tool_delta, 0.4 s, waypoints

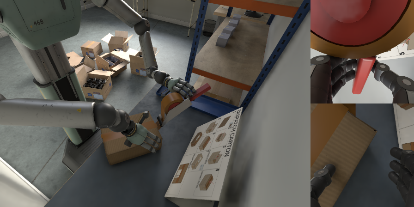R -17 641 385, 39 89 22, 80 -22 -55, 90, tips 0 -55 145, 23 53 147, 0 53 146, -23 53 147. L 191 531 571, 59 -14 -79, 41 90 14, 16, tips 0 19 145, 23 -13 146, 0 -14 145, -23 -16 145. Base. Camera 776, 3 72 70, 100 -4 0

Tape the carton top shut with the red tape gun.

R496497508499502500501t500500500i500501501m500499500r500500500 L511577496487499462485t500469483i500514494m500516494r500516493 B500500500
